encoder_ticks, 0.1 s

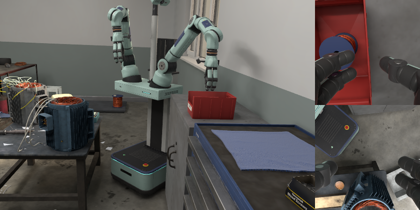R joints -60 34 -23 82 -23 93 -25, 450 128 1164, -8 11 -99, 81 58 0, 95, tips 0 -60 177, 15 58 178, -15 58 178. L joints 89 16 41 81 -49 85 -26, 319 745 1056, 0 0 -100, -71 -71 0, 37, tips 0 31 176, 15 -29 178, -15 -29 178. Torso joints 500. Camera 1641 1476 1326, -74 -62 -26, -65 76 4
1367,2439,1792,2986,1790,3106,1766,95,0,-60,177,15,58,178,-15,58,178,3057,2234,2511,2972,1491,3013,1758,37,0,31,176,15,-29,178,-15,-29,178,500

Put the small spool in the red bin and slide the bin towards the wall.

1367,2438,1792,2986,1790,3106,1766,95,0,-60,177,15,58,178,-15,58,178,3047,2251,2501,2999,1489,2972,1798,29,0,26,176,15,-25,178,-15,-24,178,500
